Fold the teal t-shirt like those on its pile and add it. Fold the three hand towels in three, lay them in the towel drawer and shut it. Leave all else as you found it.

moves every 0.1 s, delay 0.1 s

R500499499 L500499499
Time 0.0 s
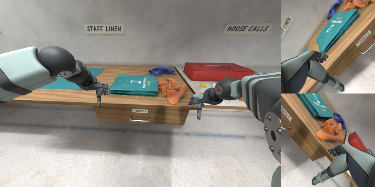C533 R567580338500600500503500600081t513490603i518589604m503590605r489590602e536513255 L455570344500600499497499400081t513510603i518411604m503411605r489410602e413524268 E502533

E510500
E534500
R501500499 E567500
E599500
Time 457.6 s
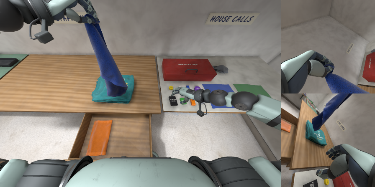C555 R556620326481596518430474567052t512507604i518572605m503572605r489573602e629559250 L461530346549571550450571450000t511460602i519453606m503450606r489459602e393527250 E500555

B499569500
B500570499
B500571499
B500572500
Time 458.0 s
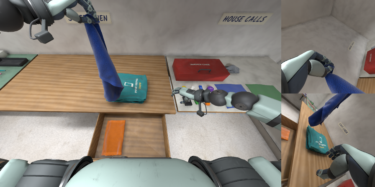C555 R556620325481597518430474567052t512507604i518572605m503572605r489573602e630559250 L461530346550571550450571450000t511460602i519453606m503450606r489459602e393527249 E500555

B500572500
B500573500
B499573499
B499572500
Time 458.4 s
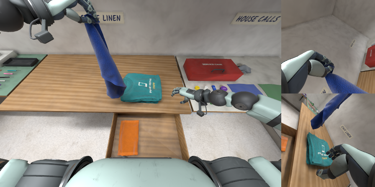C555 R556620325481597518430474567052t512507604i518572605m503572605r489573602e630559250 L461530346550571550450571450000t511460602i519453606m503450606r489459602e394527249 E500555

B500571500
B500570500
B500569499
B499567499
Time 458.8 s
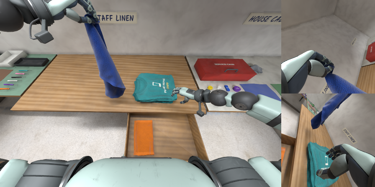C555 R556620325481597518430474567052t512507604i518572605m503572605r489573602e626559250 L461530346550571550450571450000t511460602i519453606m503450606r489459602e390527249 E500555

L500499498 B500565500
B500564500
B500562500
B499558499
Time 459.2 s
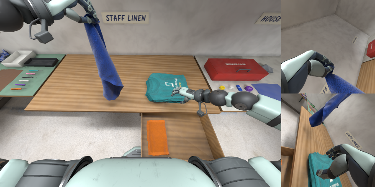C555 R556620325481597518430474567052t512507604i518572605m503572605r489573602e626559250 L461530346550571550450571450000t511460602i519453606m503450606r489459602e390527249 E500555

B500555499
B500553500
B500550500
B499546500
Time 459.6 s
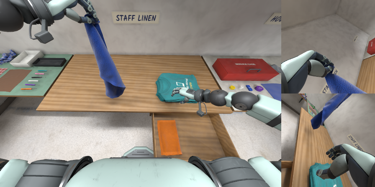C555 R556620325481597518430474567052t512507604i518572605m503572605r489573602e629559250 L461530346550571550450571450000t511460602i519453606m503450606r489459602e393527249 E500555

B500543500
B500539500
B500536499
B499532499
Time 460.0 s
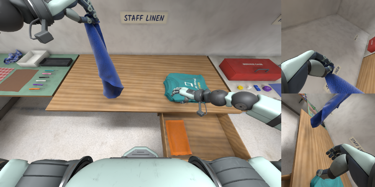C555 R556620325481597518430474567052t512507604i518572605m503572605r489573602e628559250 L461530346550571550450571450000t511460602i519453606m503450606r489459602e392527249 E500555

B500528500
B500523500
B500519500
B500515500
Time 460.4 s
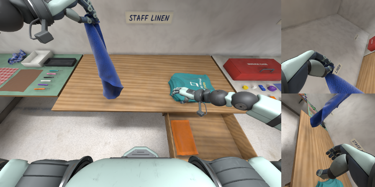C555 R556620325481597518430474567052t512507604i518572605m503572605r489573602e628559250 L461530346550571550450571450000t511460602i519453606m503450606r489459602e391527249 E500555

B500511500
B500506500
B501503500
B505507500
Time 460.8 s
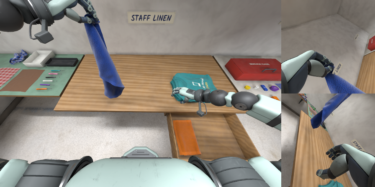C555 R556620325481597518430474567052t512507604i518572605m503572605r489573602e627559250 L461530346550571550450571450000t511460602i519453606m503450606r489459602e391527249 E500555

B512516499
B521526498
B528535498
B534543498
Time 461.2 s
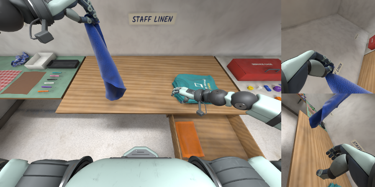C555 R555620326481596519430473566052t512507604i518572605m503572605r489573602e625559250 L461530346549571551450571450000t511460602i519453606m503450606r489459602e389528249 E500555

B538548497
B539550497
B539549497
B538548497
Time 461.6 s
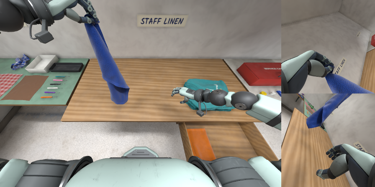C555 R556620325481597518430474567052t512507604i518572605m503572605r489573602e626559249 L461530346550571550450571450000t511460602i519453606m503450606r489459602e390527249 E500555

B535544497
B529538498
B523530499
B516521499
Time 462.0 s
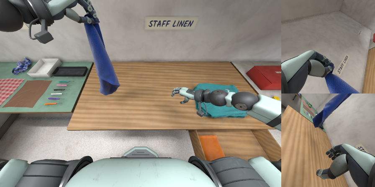C555 R556620325482597518430474567052t512507604i518572605m503572605r489573602e629559247 L461531346550571550450571450000t511460602i519453606m503450606r489459602e392527247 E500555

B509510499
hold
hold
hold
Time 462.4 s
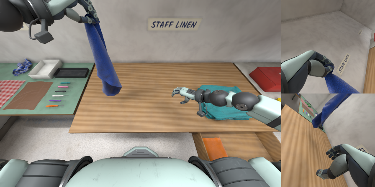C555 R556620325481597518430474567052t512507604i518572605m503572605r489573602e627560248 L462530345550571550450571450000t511460602i519453606m503450606r489459602e390527248 E500555

hold
hold
hold
hold
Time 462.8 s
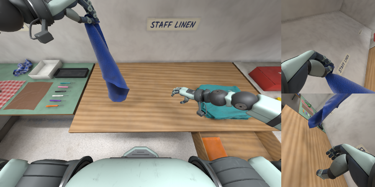C555 R556620325481597518430474567052t512507604i518572605m503572605r489573602e626559250 L461530346550571550450571450000t511460602i519453606m503450606r489459602e390527249 E500555

hold
hold
hold
hold
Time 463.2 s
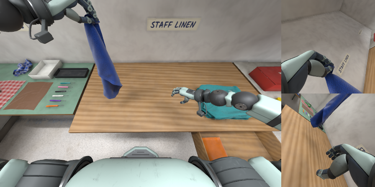C555 R556620325481597518430474567052t512507604i518572605m503572605r489573602e626559250 L461530346549571550450571450000t511460602i519453606m503450606r489459602e389527249 E500555

hold
hold
hold
hold
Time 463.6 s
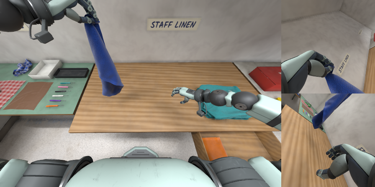C555 R556620325481597518430474567052t512507604i518572605m503572605r489573602e626559250 L461530346550571550450571450000t511460602i519453606m503450606r489459602e390527249 E500555

hold
hold
hold
hold
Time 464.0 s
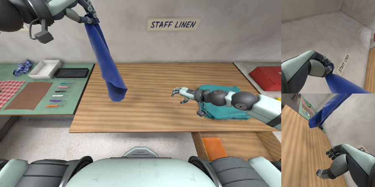C555 R556620325481597518430474567052t512507604i518572605m503572605r489573602e626559250 L461530346550571550450571450000t511460602i519453606m503450606r489459602e390527249 E500555

hold
hold
hold
hold
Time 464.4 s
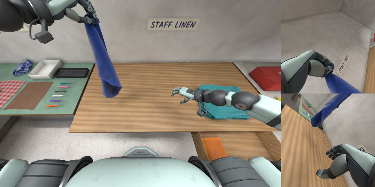C555 R556620325481597518430474567052t512507604i518572605m503572605r489573602e626559250 L461530346550571550450571450000t511460602i519453606m503450606r489459602e390527249 E500555

hold
hold
hold
hold
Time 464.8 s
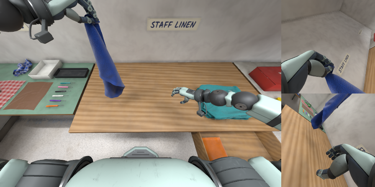C555 R556620325481597518430474567052t512507604i518572605m503572605r489573602e626559250 L461530346550571550450571450000t511460602i519453606m503450606r489459602e390527249 E500555

hold
hold
hold
hold
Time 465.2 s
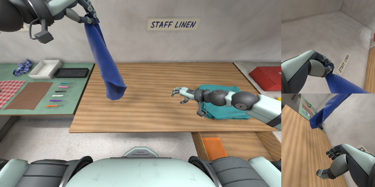C555 R556620325481597518430474567052t512507604i518572605m503572605r489573602e626559250 L461530346550571550450571450000t511460602i519453606m503450606r489459602e390527249 E500555

hold
hold
hold
hold
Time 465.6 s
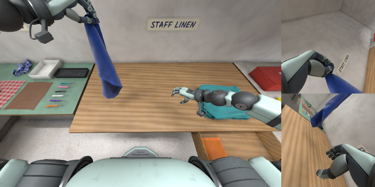C555 R556620325481597518430474567052t512507604i518572605m503572605r489573602e626559250 L461530346550571550450571450000t511460602i519453606m503450606r489459602e390527249 E500555

hold
hold
hold
hold
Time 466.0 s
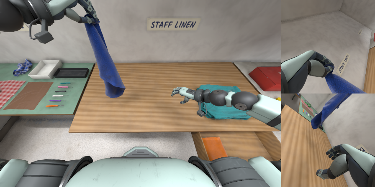C555 R556620325481597518430474567052t512507604i518572605m503572605r489573602e626559250 L461530346550571550450571450000t511460602i519453606m503450606r489459602e390527249 E500555

hold
hold
hold
hold
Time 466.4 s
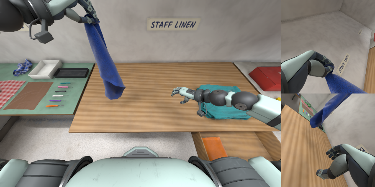C555 R556620325481597518430474567052t512507604i518572605m503572605r489573602e626559250 L461530346550571550450571450000t511460602i519453606m503450606r489459602e390527249 E500555

hold
hold
hold
hold
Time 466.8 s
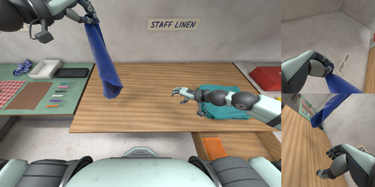C555 R556620325481597518430474567052t512507604i518572605m503572605r489573602e626559250 L461530346550571550450571450000t511460602i519453606m503450606r489459602e390527249 E500555

hold
hold
hold
hold
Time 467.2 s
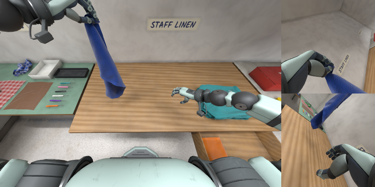C555 R556620325481597518430474567052t512507604i518572605m503572605r489573602e626559250 L461530346550571550450571450000t511460602i519453606m503450606r489459602e390527249 E500555

hold
hold
hold
hold
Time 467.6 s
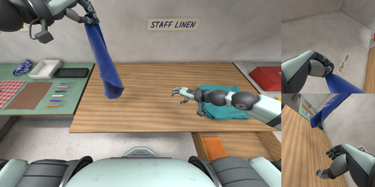C555 R556620325481597518430474567052t512507604i518572605m503572605r489573602e626559250 L461530346550571550450571450000t511460602i519453606m503450606r489459602e390527249 E500555

hold
hold
hold
hold
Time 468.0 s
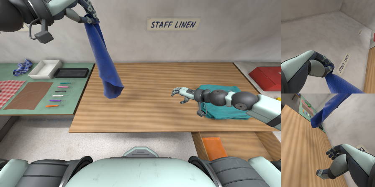C555 R556620325481597518430474567052t512507604i518572605m503572605r489573602e626559250 L461530346550571550450571450000t511460602i519453606m503450606r489459602e390527249 E500555

hold
hold
hold
hold
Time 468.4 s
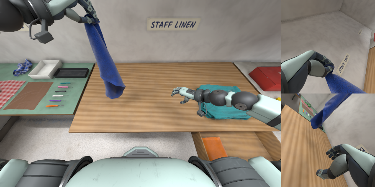C555 R556620325481597518430474567052t512507604i518572605m503572605r489573602e626559250 L461530346550571550450571450000t511460602i519453606m503450606r489459602e390527249 E500555

hold
hold
hold
Le497505505
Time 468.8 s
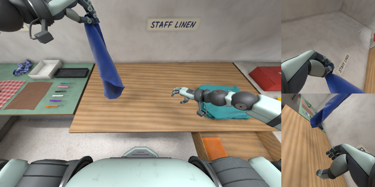C555 R556620325481597518430474567052t512507604i518572605m503572605r489573602e626559250 L461530346550571550450571450000t511460602i519453606m503450606r489459602e390527249 E500555

Le493512509
Le492516512
L499500499e493517512
Le494516512
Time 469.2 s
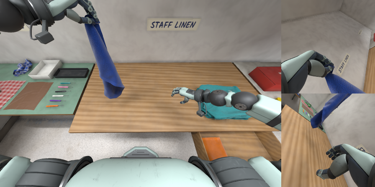C555 R556620325481597518430474567052t512507604i518572605m503572605r489573602e626559250 L461530346550571550450571450000t511460602i519453606m503450606r489459602e387532252 E500555

Le495515512
Le496514512
Le497514512
Le498513512
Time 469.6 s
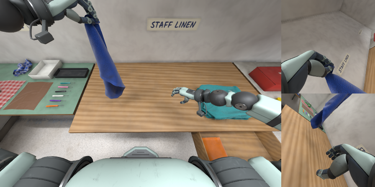C555 R556620325481597518430474567052t512507604i518572605m503572605r489573602e626559250 L461530346550571550450571450000t511460602i519453606m503450606r489459602e385539257 E500555

Le499512512
Le499512512
Le500512512
Le501511512
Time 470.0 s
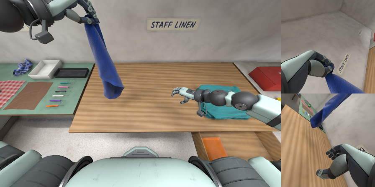C555 R556620325481597518430474567052t512507604i518572605m503572605r489573602e626559250 L461530346550571550450571450000t511460602i519453606m503450606r489459602e384545263 E500555

Le501511512
Le502511513
Le503511513
Le503511513
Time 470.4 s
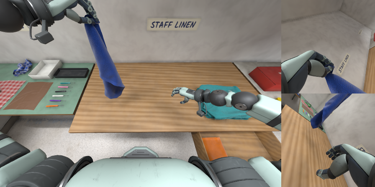C555 R556620325481597518430474567052t512507604i518572605m503572605r489573602e626559250 L461530346550571550450571450000t511460602i519453606m503450606r489459602e384549266 E500555

Le504511514
Le505512515
R500500499499500501500 L501499497500502500500
R498500499496501503500 L503499495500507500500
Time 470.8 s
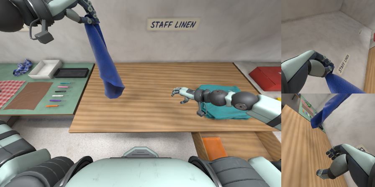C555 R556620325481597518430474567052t512507604i518572605m503572605r489573602e626559249 L461530346550571550450571450000t511460602i519453606m503450606r489459602e386554272 E500555

R497500499494502505500 L505500493500510501500
R497501499494502506500 L506501493500511501500
R498501499494502506500 L506501493500512500500
R498501499494502506500 L507501493500512500500
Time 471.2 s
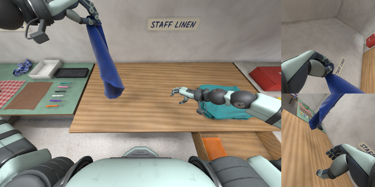C555 R555621325473596510434475571052t512507604i518572605m503572605r489573602e625557252 L464531343557571541442570459000t511460602i519453606m503451606r489459602e386555273 E500555

R498500499494502505500 L506501493500511500500
R497501499494502505500 L506500493500511500500
R497501500495502505500 L506500493500511500500
R497501499495502506500 L506501493500511500500
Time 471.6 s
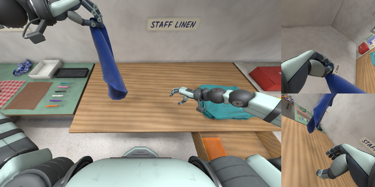C555 R553621325466594502438476575052t512507604i518572605m503572605r489573602e625557254 L467531340563571531436570469000t511460602i519453606m503451606r489459602e388555275 E500555

R498501499494502506500 L506501493500511500500
R498501499494502505500 L506500493501511501500
R498501499494502505500 L507500493500512501500
R497501499494502506500 L507501493500511500500
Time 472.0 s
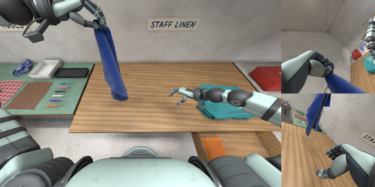C555 R552622325459591496442478578052t512507604i518572605m503572605r489573602e624557255 L470532338566572522431570479000t511460602i519453606m503451606r489459602e389555277 E500555

R497501500494502506500 L506501494500511500500
R497501499494502505500 L506501493500511501500
R497500499494502505500 L506501493500511501500
R498501499494502506500 L507501493500511500500e510500512
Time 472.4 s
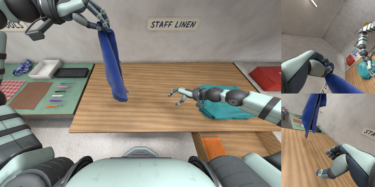C555 R550622325452587489446481582052t512507604i518572605m503572605r489573602e624557257 L472532335568572510428569490000t511460602i519453606m503451606r489459602e392554281 E500555

R498501499494502506500 L507500493500512500500
R497502499494502505500 L507501493500512500500
R497501499495502505500 L507501493500511500500
R497501499495502506500 L506501493500511501500
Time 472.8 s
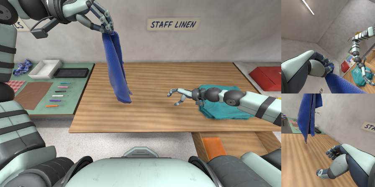C555 R549623325444581483450484585052t512507604i518572605m503572605r489573602e623557258 L475533332569572498428569503000t511460602i519453606m503451606r489459602e396553285 E500555

R497501499494502506500 L506500493501511501500
R498501499494502505500 L507500493500511500500
R498501499494502505500 L507501493500511500500
R497501499494502505500 L507501493500511500500
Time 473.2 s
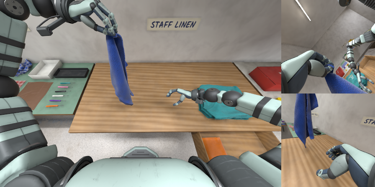C555 R548624325437575478454487588052t512507604i518572605m503572605r489573602e623558260 L478534330568572487429569514000t511460602i519453606m503451606r489459602e400550288 E500555

R496501499494502506500 L506501493500511501500
R497501499494502506500 L506501493500511501500
R498501499494502506500 L507501493500511500500
R497502498494502505500 L507501492500511500500
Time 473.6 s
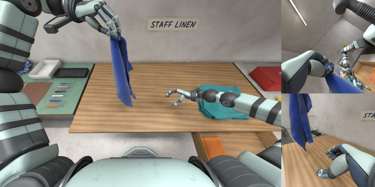C555 R546624325430565472458493590052t512507604i518572605m503572605r489573602e622560262 L482534327564573475433569527000t512460602i519453606m503451606r489459602e406546291 E500555

R497502499495502505500 L507501493500511501500
R497501499495502505500 L507501493500511501500
R497501499494502506500 L507501492500511500500
R496501499494502506500 L507501492500512500500e520490506
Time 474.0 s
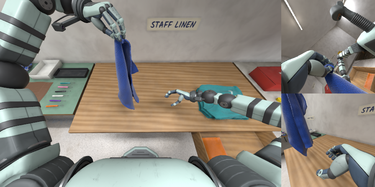C555 R545625325424557469461497592052t512507604i518572605m503572605r489573602e622562264 L485535324558573465437568538000t512460602i519453606m503451606r489459602e412543294 E500555

R497501499495502504500 L505501494500509500500e518490505
hold
L499500497500501500500
hold
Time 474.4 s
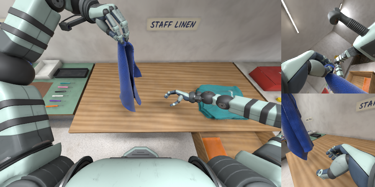C555 R544626325421553468462500593052t512507604i518572605m503572605r489573602e621563265 L486535323555573460441568543000t512460602i519453606m503451606r489459602e416541295 E500555

L498499498
hold
hold
hold
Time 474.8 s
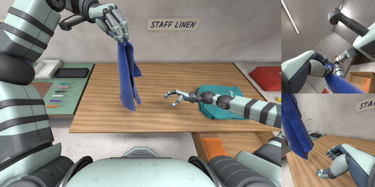C555 R544625325421553468462500593052t512507604i518572605m503572605r489573602e621563265 L486535323555573460441568543000t512460602i519453606m503451606r489459602e416541295 E500555

hold
hold
hold
hold
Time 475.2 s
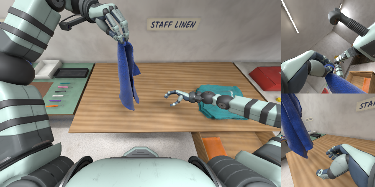C555 R544626325421553468462500593052t512507604i518572605m503572605r489573602e621563265 L486535323555573460441568543000t512460602i519453606m503451606r489459602e416541295 E500555

hold
hold
hold
hold
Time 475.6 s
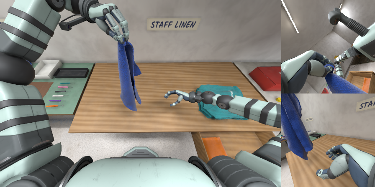C555 R544626325421553468462500593052t512507604i518572605m503572605r489573602e621563265 L486535323555573460441568543000t512460602i519453606m503451606r489459602e416541295 E500555

hold
hold
hold
hold
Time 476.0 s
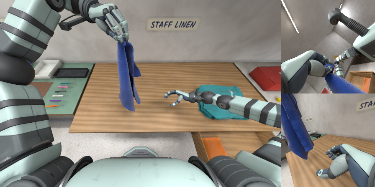C555 R544626325421553468462500593052t512507604i518572605m503572605r489573602e621563265 L486535323555573460441568543000t512460602i519453606m503451606r489459602e416541295 E500555

hold
hold
hold
hold
